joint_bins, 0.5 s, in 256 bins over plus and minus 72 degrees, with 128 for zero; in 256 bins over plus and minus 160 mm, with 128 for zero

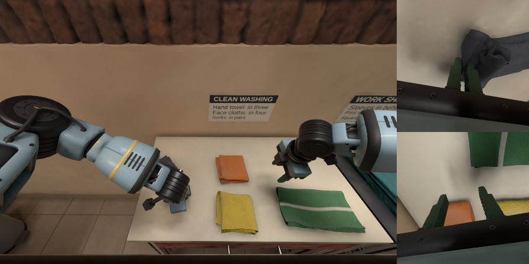R joints 120 57 -124 119 77 -63 -25, 429 -286 938, 17 0 -99, -99 0 -17, 55. L joints 106 15 -127 115 58 -64 35, 377 74 836, 26 5 -96, 94 22 26, 8. Torso joints 485. Base. Head 0 44. Camera 136 0 1412, 72 0 -69, 0 -100 0

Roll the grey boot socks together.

128 128 128 128 128 128 128 126 129 129 132 130 140 130 121 14 128 128 128 128 128 128
